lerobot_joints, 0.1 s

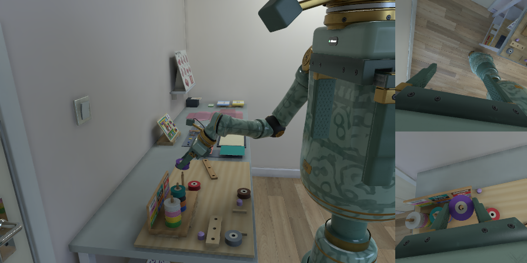R joints 21 26 -33 108 29 -92 72, 521 -221 177, 68 -10 -73, -14 -99 1, 52. L joints 17 138 -16 115 162 -91 32, 293 449 500, 0 0 -100, 0 -100 0, 110. Torso joints 451. Base. Camera 441 725 611, 2 -95 -31, -100 -1 -3
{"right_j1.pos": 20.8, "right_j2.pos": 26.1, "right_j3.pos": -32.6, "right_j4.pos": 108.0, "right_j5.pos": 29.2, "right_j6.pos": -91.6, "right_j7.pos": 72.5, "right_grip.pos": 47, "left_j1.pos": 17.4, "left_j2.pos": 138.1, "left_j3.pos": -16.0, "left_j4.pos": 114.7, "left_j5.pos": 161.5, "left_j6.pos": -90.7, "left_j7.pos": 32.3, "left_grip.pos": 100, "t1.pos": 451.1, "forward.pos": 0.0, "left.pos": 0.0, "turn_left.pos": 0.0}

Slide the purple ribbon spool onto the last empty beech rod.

{"right_j1.pos": 20.3, "right_j2.pos": 26.2, "right_j3.pos": -32.9, "right_j4.pos": 107.2, "right_j5.pos": 28.4, "right_j6.pos": -89.7, "right_j7.pos": 72.4, "right_grip.pos": 39, "left_j1.pos": 17.4, "left_j2.pos": 138.1, "left_j3.pos": -16.0, "left_j4.pos": 114.7, "left_j5.pos": 161.5, "left_j6.pos": -90.7, "left_j7.pos": 32.4, "left_grip.pos": 100, "t1.pos": 451.2, "forward.pos": 0.0, "left.pos": 0.0, "turn_left.pos": 0.0}
